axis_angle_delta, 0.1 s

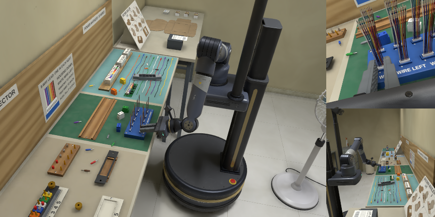R 366 471 44, 95 0 -32, 0 -100 -2, 13. Base. Camera 165 1489 922, 9 -80 -59, -98 -17 8

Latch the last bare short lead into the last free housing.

position: 0.1 0.0 0.0; rotation: -0.47 -0.57 -0.67 0.1; gripper: 2.8
base: 0.0 0.0 0.0
